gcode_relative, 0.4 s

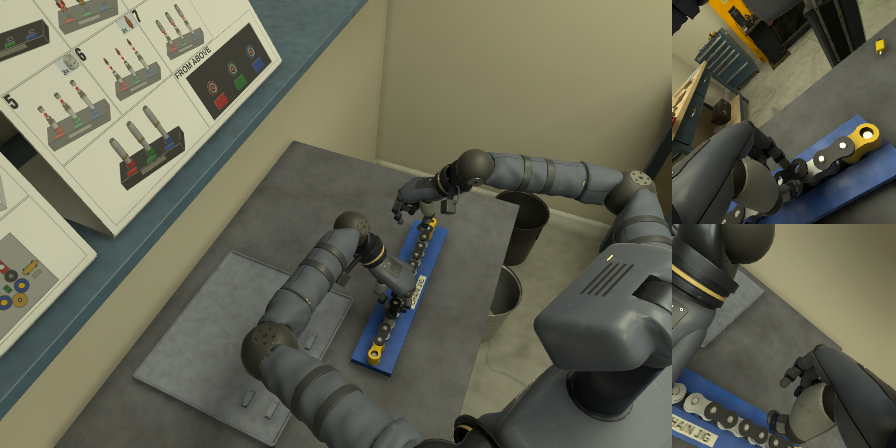R 580 -121 163, 0 0 -100, 82 57 0, 19, tips 15 24 124, 15 70 125, 6 44 74, -10 40 66, -21 39 59. L 461 -2 71, -1 -3 -100, 81 59 -3, 8, tips 16 -31 124, 15 -62 125, 7 -45 62, -10 -43 56, -22 -41 51. Base. Camera -44 450 1056, 58 -35 -74, -51 -86 1

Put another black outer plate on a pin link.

T1 G91 G1 X0.0 Y0.0 Z0.0 A0.0 B0.0 C0.0 S18.1
T2 G91 G1 X-0.1 Y-0.3 Z-4.5 A0.0 B-0.2 C-2.0 S0.0
